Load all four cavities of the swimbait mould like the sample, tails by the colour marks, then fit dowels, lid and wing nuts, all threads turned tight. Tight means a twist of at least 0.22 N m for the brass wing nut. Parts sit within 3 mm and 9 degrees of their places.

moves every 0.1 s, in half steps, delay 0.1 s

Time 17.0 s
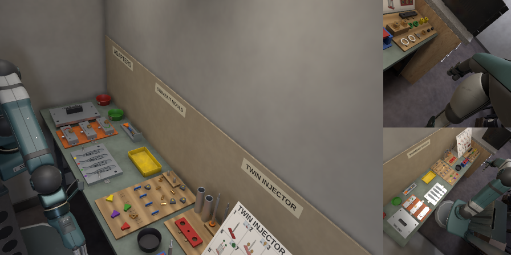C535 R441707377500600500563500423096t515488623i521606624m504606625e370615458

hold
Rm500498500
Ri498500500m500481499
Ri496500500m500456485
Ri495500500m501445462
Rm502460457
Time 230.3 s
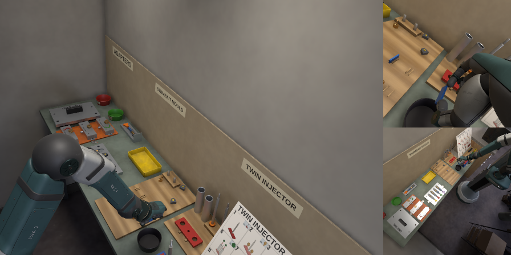C535 R490738433495599512580496560016t517524607i518568608m507544565e441614374

R535468394484504493500
R532472399486504493500
R527476416489504494500
R522482438491504496500
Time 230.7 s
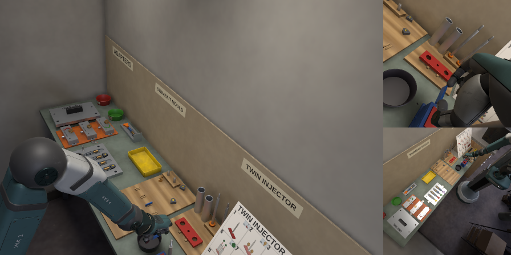C535 R496732411501600503581498559016t517524607i518568608m507544565e437607361

R515492464494502499500
hold
hold
hold
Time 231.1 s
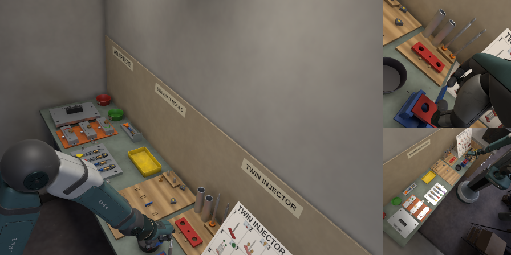C535 R498731405501600500582499558016t517524607i518568608m507544565e435606357

hold
hold
B502500500
B506500500
B513500500
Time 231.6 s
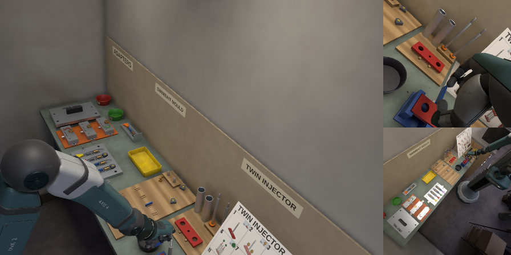C535 R498731406501600499582499558016t517524607i518568608m507544565e435606358

B521500500
B528500500
B535500500
B540500501
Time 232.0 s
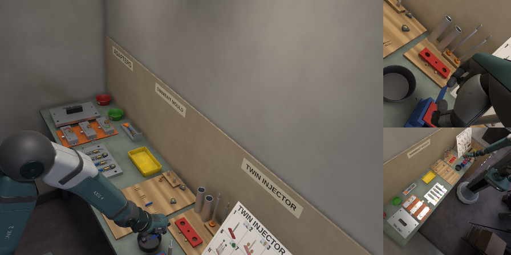C535 R493731413501600499582499558016t517524607i518568608m507544565e430606364

B547500501
B552500501
B557500500
B562500500
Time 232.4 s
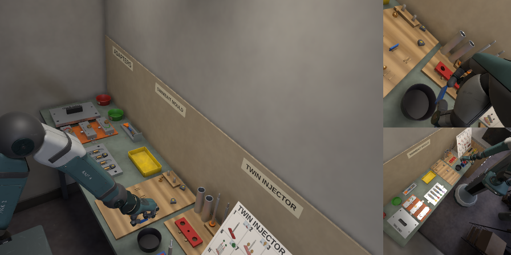C535 R481731430501600499581499558016t517524607i518568608m507544565e419606379

B566500500
B568500501
B571500501
B573500501
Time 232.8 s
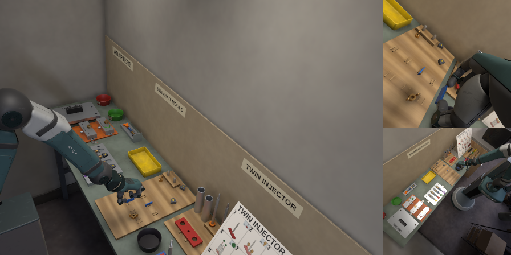C535 R465731453501600499581499558016t517524607i518568608m507544565e404606402

B574500500
B574500500
B574500500
B573500501
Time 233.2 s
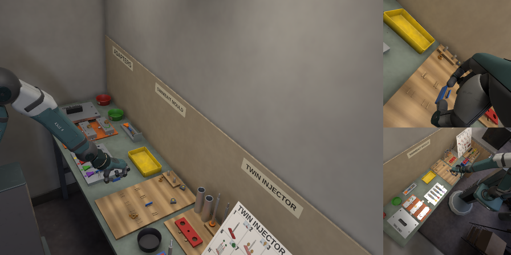C535 R447731479501600499581499558016t517524607i518568608m507544565e385606427

B572500501
B570500501
B566500500
B563500500
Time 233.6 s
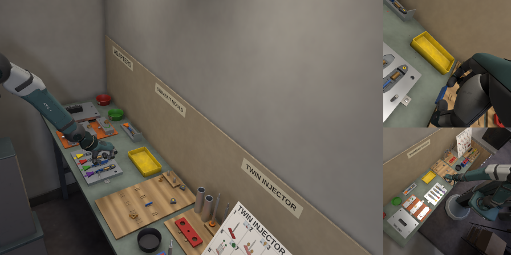C535 R429731503501600499581499558016t517524607i518568608m507544565e368606452

B558500500
B554500501
B548500501
B542500500
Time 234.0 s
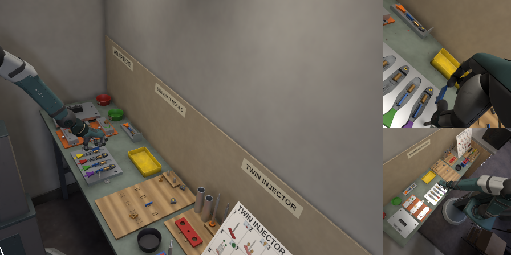C535 R415731523501600499581499558016t517524607i518568608m507544565e353606473

B535500500
B529500500
B523500500
B516500500
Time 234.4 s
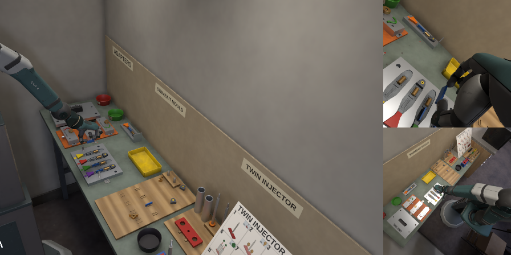C535 R406731536501600499581499558016t517524607i518568608m507544565e343606487

B508500500
hold
hold
hold
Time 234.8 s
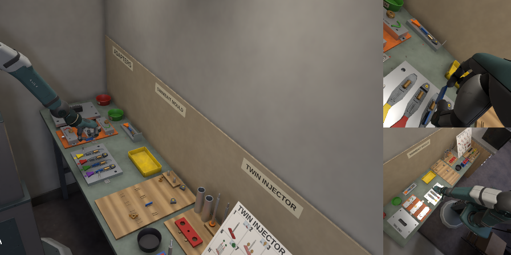C535 R405731537501600499581499558016t517524607i518568608m507544565e341606489

hold
R500528500
R502556500
R502580500
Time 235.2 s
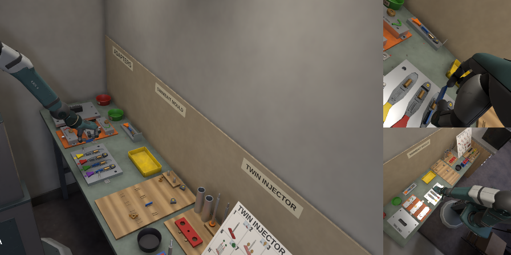C535 R405734537501600499581499558016t517524607i518568608m507544565e343607490

R502586500
R500574498
R500556498
R500530498
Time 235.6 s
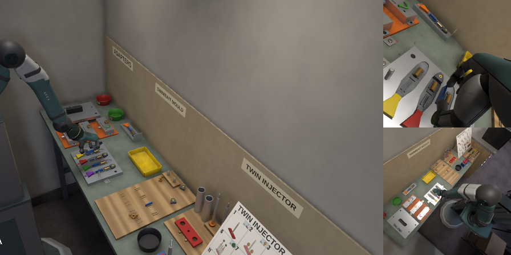C535 R405751537501600499581500558016t517524607i518568608m507544565e356615499

hold
R500500500
hold
R500504500
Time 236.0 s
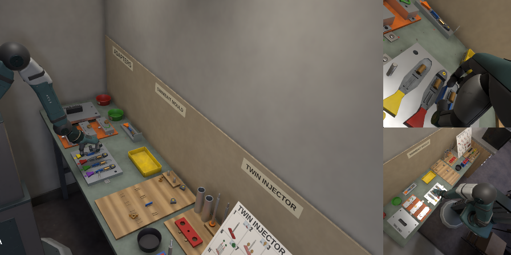C535 R405753537501600499581499558016t517524607i518568608m507544565e359618501

R501518504
R499532506502502502500
R499536506
R500528502
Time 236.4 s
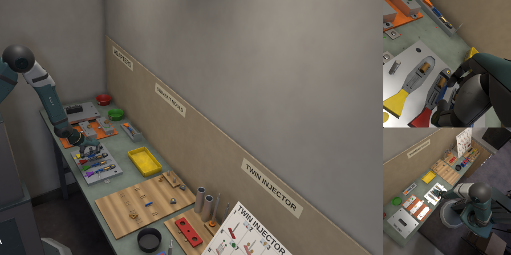C535 R405758538501600500582499558016t517524607i518568608m507544565e361620503

R500516500
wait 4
R502500500
R502502500
R500504500
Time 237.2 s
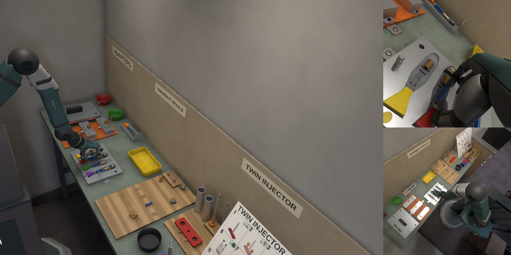C535 R405761538501600500582499558016t517524607i518568608m507544565e364623505

R500506500
R500506500
R500504500
hold
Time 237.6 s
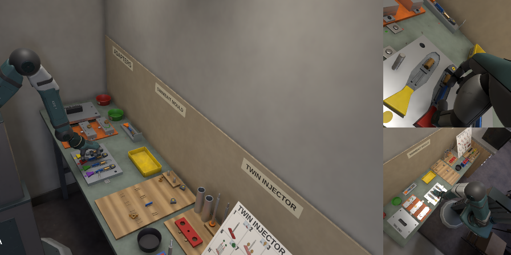C535 R405762538501600500582499558016t517524607i518568608m507544565e365624505

hold
Rt500502499
Rt500501500i500499500
Rt500499500i500501500
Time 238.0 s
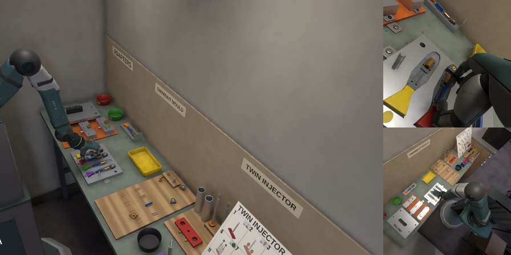C535 R405762538501600500582499558016t517524607i518568608m507544565e365624505

Rt500496500i500503500
Rt499495500i499505500
Rt499497500m500499504
Rt500500499m500500506
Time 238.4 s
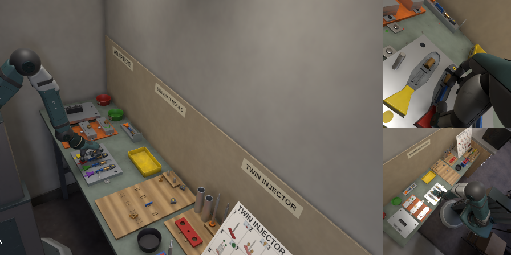C535 R405762538501600500582499558022t516520607i517571608m507544565e365624505

Ri500501499m500500506
R500498500m500500505
R500490500
R504482501i500499500m500500503
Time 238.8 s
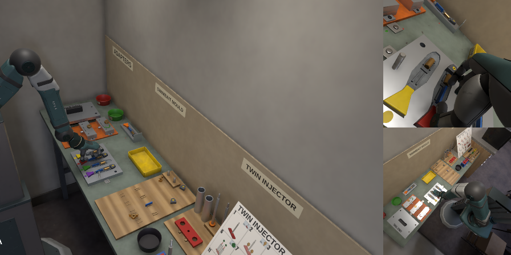C535 R405762538501600500582499558022t517521606i517573608m507543572e365624505

R526478505500500498500t500503500i500497500m499500500
R551480508498500498500t500501500i499500500m500500501
R579484514496502499500t500503500i500498500m500500499
R600490517495502497500t500499500i500499500m500500501
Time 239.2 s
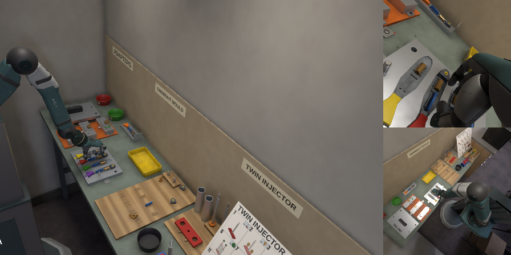C535 R410758539502600499582499557020t517522606i517571607m506543574e364622503

R610492519495500495500t500501500i500497500m500500499
R614492518493498495500i500501500m500500501
R614492518493498495500i500501500
R614492518495498495500
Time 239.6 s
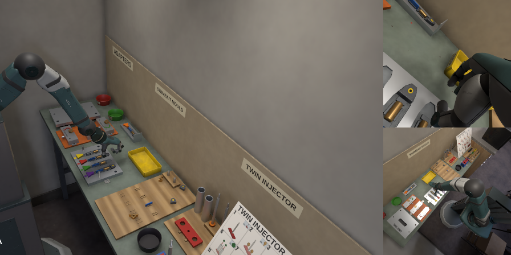C535 R433756543504600495582500557018t517523606i517570608m506543574e370628503

R610492517495498495500
R603492515495498497500
R583494513497498497500
R559496510497498497500
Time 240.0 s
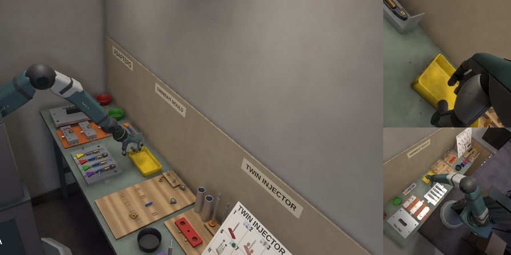C535 R456754546506599491581501559018t517524606i517571608m506543574e378637504

R531496504
R510498500
hold
hold
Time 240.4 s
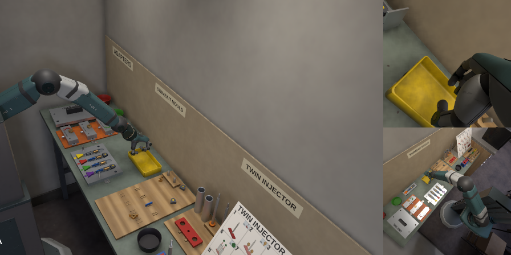C535 R464754547507599489581501559018t517524606i517571608m506543574e381641504

B504500500
B514500500
B524500500
B524500500
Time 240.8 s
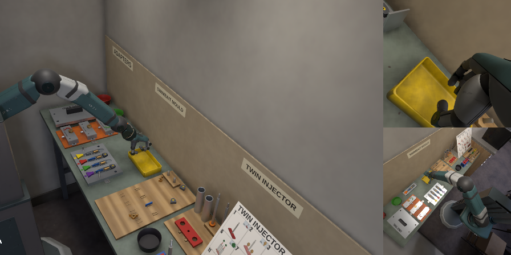C535 R462754550507599490581501559018t517524606i517571608m506543574e378641508

B513500500
B503500492
B499500478
R500500500 B499500460
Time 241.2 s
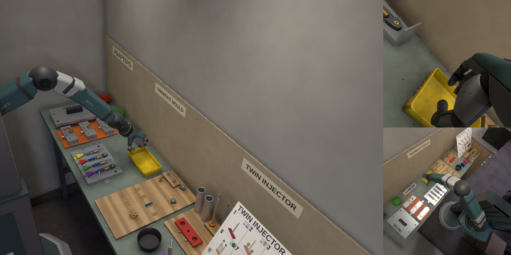C535 R460754554507599489581500559018t517524606i517571608m506543574e376641510

R500500502 B500500446
R502500498 B500500436
B500500431
R500500500 B500500429
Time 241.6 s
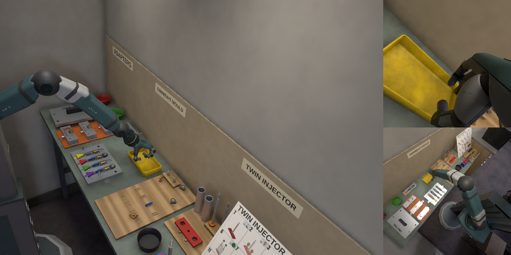C535 R471754532505599488589501546018t517524606i517571608m506543574e383641502

B500500430
B500500436
B500500446
B500500460
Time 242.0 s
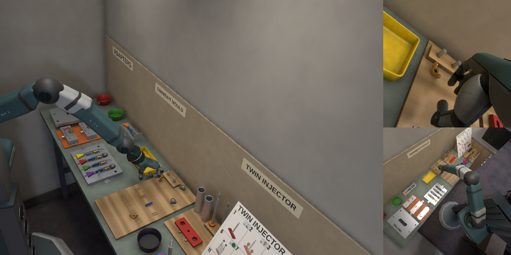C535 R481754500503599488596501527018t517524606i517571608m506543574e389642488

R498498502 B500500476
hold
R498500502
hold
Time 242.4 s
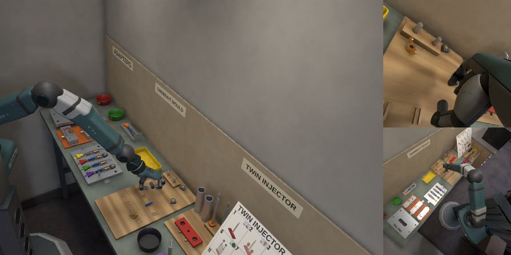C535 R484754487502599487598501520018t517524606i517571608m506543574e390641482

R500500500
hold
hold
R529500492500502500500
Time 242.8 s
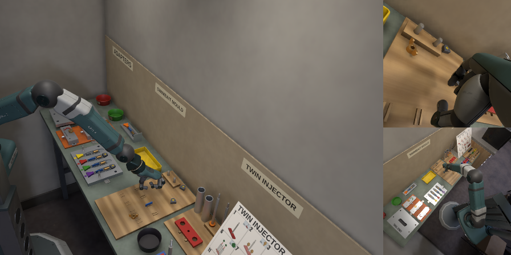C535 R483754488502599487598501520018t517524606i517571608m506543574e390641483

R562500483
R587502475500504500500
R595500474500504500500
R583500476500504500500
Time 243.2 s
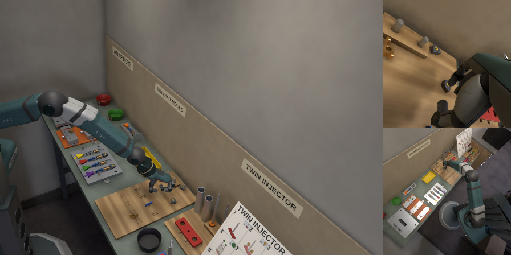C535 R497754484501599487598501518018t517524606i517571608m506543574e394650481

R563500480500504498500
R534500489
hold
hold
